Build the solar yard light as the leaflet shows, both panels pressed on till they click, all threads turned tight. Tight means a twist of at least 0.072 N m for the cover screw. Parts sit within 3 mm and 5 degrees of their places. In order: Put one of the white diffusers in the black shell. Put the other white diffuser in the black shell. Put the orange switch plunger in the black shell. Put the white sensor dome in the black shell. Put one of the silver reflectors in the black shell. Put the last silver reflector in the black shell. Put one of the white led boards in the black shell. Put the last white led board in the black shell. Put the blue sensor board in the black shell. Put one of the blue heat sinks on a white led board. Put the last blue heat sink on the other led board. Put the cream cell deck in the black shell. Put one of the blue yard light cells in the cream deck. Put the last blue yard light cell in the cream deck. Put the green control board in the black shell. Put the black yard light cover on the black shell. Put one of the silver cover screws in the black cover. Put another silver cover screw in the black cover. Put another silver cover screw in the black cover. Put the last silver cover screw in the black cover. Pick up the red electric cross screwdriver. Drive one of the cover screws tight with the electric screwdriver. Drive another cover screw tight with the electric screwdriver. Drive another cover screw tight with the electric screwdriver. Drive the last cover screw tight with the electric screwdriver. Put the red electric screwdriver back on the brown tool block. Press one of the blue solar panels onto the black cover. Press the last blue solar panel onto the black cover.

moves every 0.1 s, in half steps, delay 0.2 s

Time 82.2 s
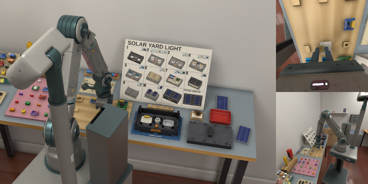C544 R473862589500600500517500599020e451722563

R500500500500500500480
hold
hold
hold
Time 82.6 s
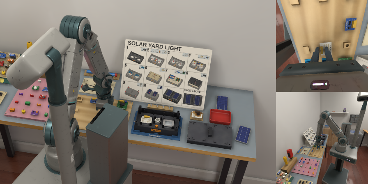C544 R473863589499600500517500599007e451723563

R500496500
R500482500
R500460500
R504432500e460464453
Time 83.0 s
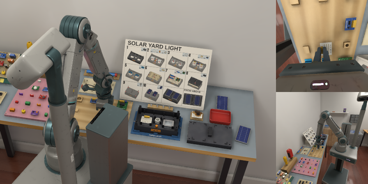C544 R473860589499600500517500599007e451722562

R512416498500506500500e460458443
R530428495500524500500e476468453
R548454494498542500500e495486476
R556478494498554500500
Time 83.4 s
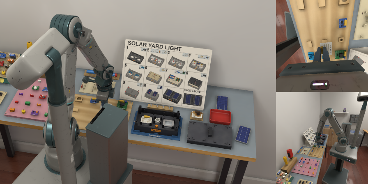C544 R476847588500600501524499597007e444714552

R558492494498562498500
R560498492500564498500
R560500494500564500500
R560500494500564500500
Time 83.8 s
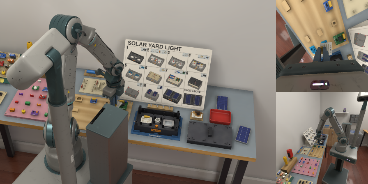C544 R488844587500600500562500579007e446715553

R560500492500564500500
R558500492500564498500
R560500494500564498500
R558500494500562500500
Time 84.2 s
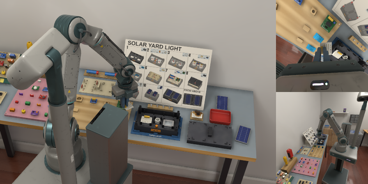C544 R502844585500600500593500537007e449718557

R560500494500562500500e515526533
R560500492500564500500
R558500492500564500500
R558500492500564500500
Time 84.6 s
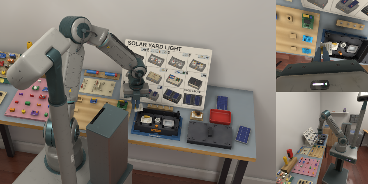C544 R513844584500600500600500497007e453723564

R560500492500564498500
R560500494500564498500
R558500494500562500500
R560500492500562500500
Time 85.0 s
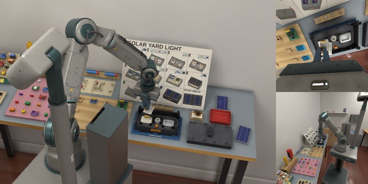C544 R525844582501600500588500452007e457730569

R560500492500564500500e527540529
R558500492500564500500e527542527
R558502494500564500500
R556510492500564500500
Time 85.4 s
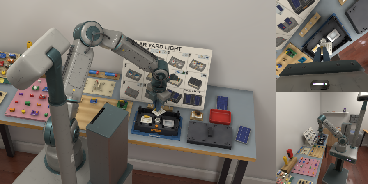C544 R537844581500600500557500418007e463738575

R552522492500562498500
R540536495500560498500
R526542497500556500500
R512540500500548500500
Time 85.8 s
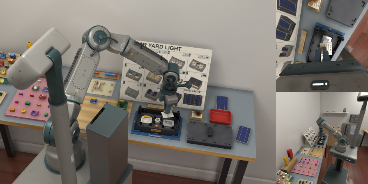C544 R548848579500600500516500401007e470747579

R504534500500538500500
R500524500500528498500e500524514
R500516500500518498500e498518510
Re500508504
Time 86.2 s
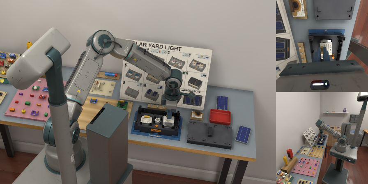C544 R550856579500600500485500401007e472754582

hold
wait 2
R500500500
R500504498500500502500
R502508498
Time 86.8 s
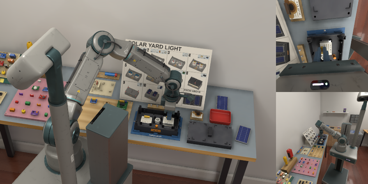C544 R550856579501600500483500401007e472754583

R502510498
R500510500
R500510500
R500512500
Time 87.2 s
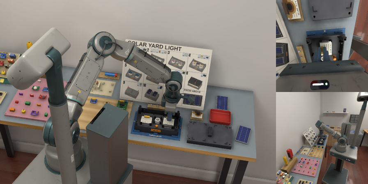C544 R550858579500600500483500401007e473756583

R500512500
R500510500
hold
hold
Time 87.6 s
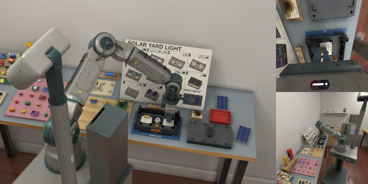C544 R550860579500600500483500401007e474757583

R500502500500500500510
R500502500500500500509
hold
hold
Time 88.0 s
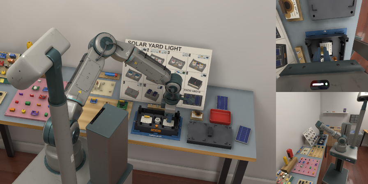C544 R550860579500600500483500401017e474757583

R500492500
R500474500
R494450502
R484424505e466458491
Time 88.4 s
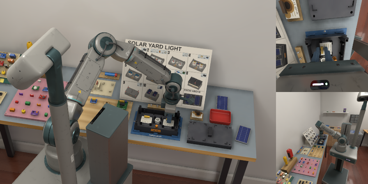C544 R550858579500600500483500401016e473756583

R461426515500500500504e446454494
R427450529e426458501
R403476539e412466503
R395492542e408472503
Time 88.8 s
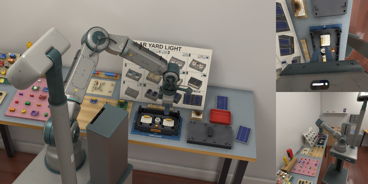C544 R539844583500600500483500401020e463747582

R393500540e410478501
R393500540e410480497
R393500542e412484493
R395500542e414486489
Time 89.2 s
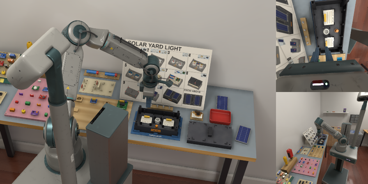C544 R517844592500600500483500401020e444741582

R395500542500502500500e415490485
R393500542e415492481
R393500542e419494479
R395500542e423496479
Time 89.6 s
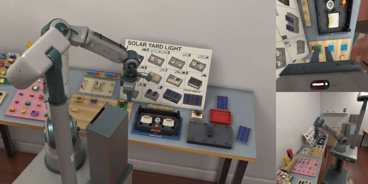C544 R498844600500600500482500402020e425739579

R395500542e425500477
R395500542e427502475
R397506540e433508476
R405518537e441516484
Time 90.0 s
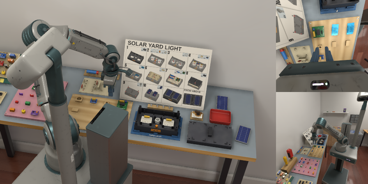C544 R475844609501600500482500402020e409739573

R425534529
R455548518
R480550509
R494538504
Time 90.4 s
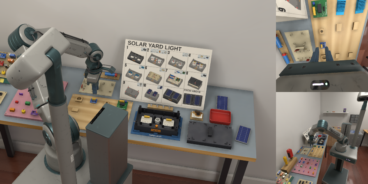C544 R460850614500600500482500402020e399743572

R500522502
hold
hold
hold
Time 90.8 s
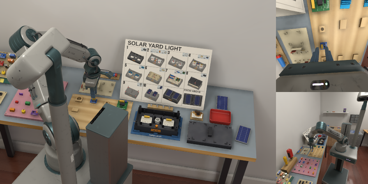C544 R459856615500600500482500402020e400746574

R498510498500502500500
R498522500500504500500
R500528500
R500526500
R500520500
